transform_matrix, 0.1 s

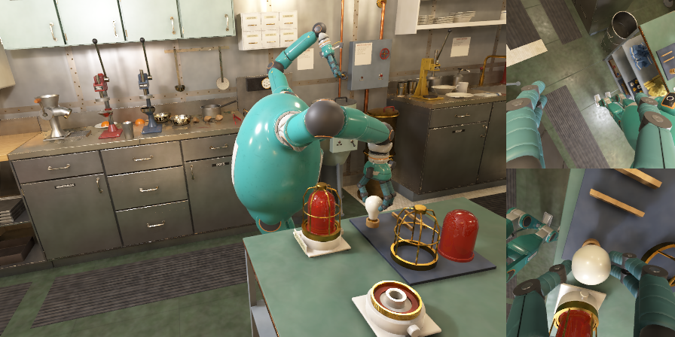R 260 -356 97, -1 0 -100, 57 -82 0, 50, tips 0 -34 145, 12 34 146, -12 34 146. L 310 423 438, 34 -28 -90, -29 -94 18, 126, tips 0 75 145, 12 -74 147, -12 -74 147. Base. Camera -107 -1308 617, -2 93 -37, 100 0 -6
right matrix: 0.822 0.569 -0.011 0.260 0.569 -0.822 -0.002 -0.356 -0.010 -0.005 -1.000 0.097; gripper: 0.050; thumb: 0.000 -0.034 0.145; index: 0.012 0.034 0.146; middle: -0.012 0.034 0.146
left matrix: 0.896 -0.288 0.339 0.310 -0.197 -0.940 -0.277 0.423 0.398 0.181 -0.899 0.438; gripper: 0.126; thumb: 0.000 0.075 0.145; index: 0.012 -0.074 0.147; middle: -0.012 -0.074 0.147
base: 0.000 0.000 0.000

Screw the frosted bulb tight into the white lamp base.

right matrix: 0.823 0.569 -0.007 0.260 0.569 -0.823 -0.003 -0.358 -0.007 -0.002 -1.000 0.118; gripper: 0.036; thumb: 0.000 -0.022 0.143; index: 0.012 0.025 0.145; middle: -0.012 0.024 0.145
left matrix: 0.896 -0.288 0.339 0.310 -0.197 -0.940 -0.277 0.423 0.399 0.181 -0.899 0.438
